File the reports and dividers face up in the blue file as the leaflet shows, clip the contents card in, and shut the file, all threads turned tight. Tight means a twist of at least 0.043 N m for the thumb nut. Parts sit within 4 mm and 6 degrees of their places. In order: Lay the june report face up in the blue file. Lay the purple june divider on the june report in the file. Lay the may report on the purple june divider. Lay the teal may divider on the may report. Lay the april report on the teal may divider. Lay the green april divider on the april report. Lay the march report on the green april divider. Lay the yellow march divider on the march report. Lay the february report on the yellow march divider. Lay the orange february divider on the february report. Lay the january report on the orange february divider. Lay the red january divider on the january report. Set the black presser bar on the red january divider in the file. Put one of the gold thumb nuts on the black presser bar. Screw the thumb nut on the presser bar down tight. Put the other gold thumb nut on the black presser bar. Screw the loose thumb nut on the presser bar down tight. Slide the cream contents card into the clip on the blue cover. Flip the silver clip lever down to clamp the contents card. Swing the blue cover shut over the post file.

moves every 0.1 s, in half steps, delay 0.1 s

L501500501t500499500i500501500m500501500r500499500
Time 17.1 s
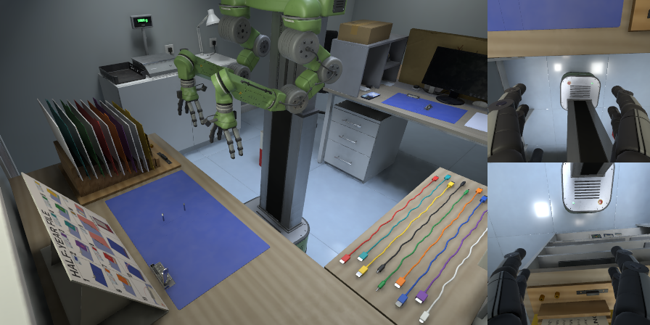C533 R439649568500600500560500420126t518426647i518574647m482574647r482426647e493613616 L482649503500600500440500580126t518574647i518426647m482426647r482574647e548612534

R484494496499496507500t500506500i500494500m500494500r500506500 L503518509500506497500t500494500i500506500m500506500r500494500
R458484488500490517500t500512500i500489500m500489500r500511500 L503548520500516492500t500488500i500512500m500512500r500488500
R429472480498486527500i500489500m500489500r500511500 L504570527500522489500t500488500i500512500m500512500r500488500
R408464473498482535500t500509499i500489499m500489499r500511499 L508580528500524489500t500491500i500511500m500511500r500489500
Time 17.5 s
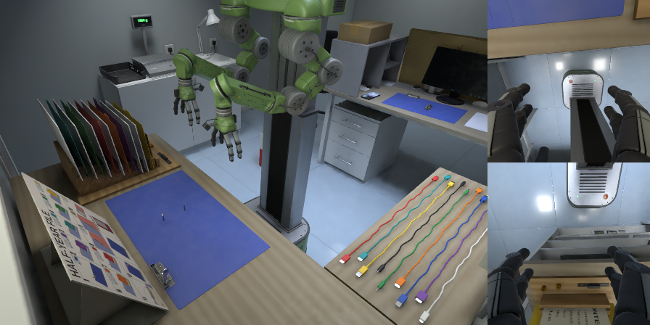C533 R432647567492600500563505423115t518435647i518566647m482566647r482434647e491614615 L482656506504600500446502584115t518565647i518435647m482435647r482565647e548614534

R398454468497482540500t500506500i500489500m500489500r500511500 L513582527500524489500t500494500i500511500m500511500r500489500
R397446464497482542500t500506500i500489500m500489500r500511500 L514584526500524489500t500495500i500511500m500511500r500489500e510520501
R401438463495482544500t500506500i500488500m500488500r500512500 L517582523500522489500t500495500i500511500m500511500r500489500
R407432463495484544500t500507500i500489500m500489500r500511500e465510467 L520582520501520490500t500494500i500511500m500511500r500489500e507510501
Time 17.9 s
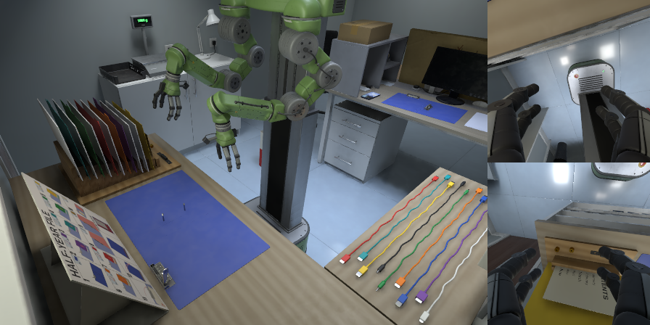C533 R410637559465594495569522432094t518443647i518553647m482553647r482447647e482619607 L485674511514599498463507593093t518557647i518448647m482448647r482552647e550620534

R410426463495486544500t500507500i500489500m500489500r500511500 L523582517500520492500t500493500i500511500m500511500r500489500
R413422463495486544500t500508500i500488500m500488500r500512500 L525582517500518492500t500492500i500511500m500511500r500489500
R418418466495488544500t500508500i500488500m500488500r500512500 L528582514501516493500t500491500i500512500m500512500r500488500
R422412464497490545500t500509500i500488500m500488500r500512500 L528580511500514494500t500491500i500512500m500512500r500488500
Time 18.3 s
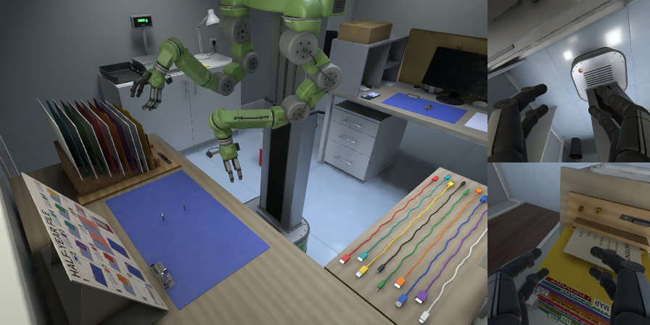C533 R389621551440579488567542438071t518452647i518540647m482540647r482460647e474620599 L490692515521598496477509597072t518548647i518460647m482460647r482540647e551624534

R428408464497490545500t500509500i500488500m500488500r500512500 L531580512500514494500t500491500i500512500m500512500r500488500
R434404467495490544500t500510500i500488500m500488500r500512500 L534580512500514494500t500490500i500512500m500512500r500488500
R438400469494490545500t500512500i500487500m500487500r500513500 L537578509503512494500t500488500i500506500m500506500r500494500
R444396469495492547500t500512500i500487500m500487500r500513500 L540578506501510496500t500488500i500505500m500505500r500495500
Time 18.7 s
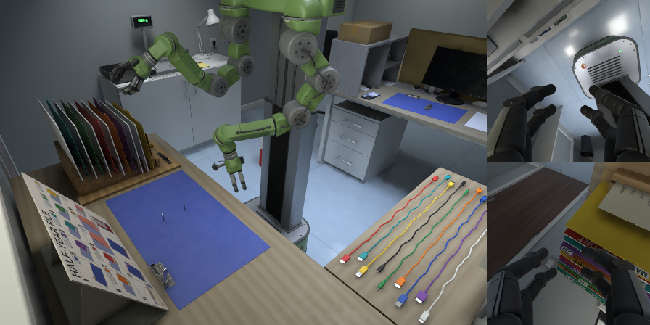C533 R373601543420556482555559441046t518463647i518526647m482526647r482474647e466619593 L496709517526597494487509599047t518537647i518474647m482474647r482526647e554629535

R449392471495492547500t500512500i500489500m500489500r500511500 L542576506501508496500t500491500i500501500m500501500r500499500
R455390471498492547500t500512500i500494500m500494500r500506500 L545574506501508496500t500493498i500514496m500514496r500486496
R462386473498494549500t500512500i500496500m500496500r500504500 L545572506501508496500t500497500i500501500m500501500r500499500
R469384474498494549500t500504500i500497499m500497499r500503499 L549572505t500494499i500508498m500508498r500492498
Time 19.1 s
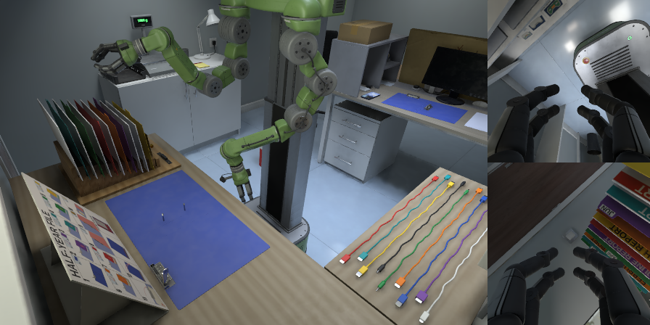C533 R362578537407527476536574443020t518478647i518514647m482514647r482486647e460617587 L505726518529595494494508599028t518525646i518481646m482481646r482519646e556634535

R475382477498496549500t500507497i500486495m500486495r500514495 L552570505500502497500t500498501i500494502m500494502r500506502
R479382481500496551500t500503500i500499500m500499500r500501500 L557568503503500497500t500499500i500496501m500496501r500504501
R479384496504500552500t500506498i500493497m500493497r500507497 L557564503503498497500
R472388520505504554500t500513495i500486492m500485492r500515492 L559562503501496499500
